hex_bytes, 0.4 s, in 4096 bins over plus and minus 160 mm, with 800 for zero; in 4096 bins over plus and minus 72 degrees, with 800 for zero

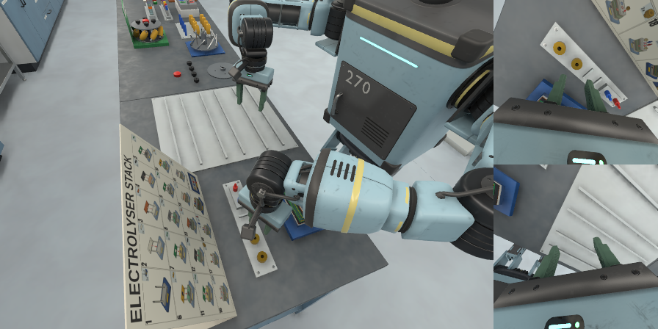R 37 435 625, 0 100 -1, -91 0 42, 65. L 64 532 256, 1 100 3, -78 -1 63, 36. Base. Camera 619, 4 76 64, 100 -6 0

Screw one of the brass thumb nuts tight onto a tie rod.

80080080080080080069484B7F593F80881C811AC0800800800
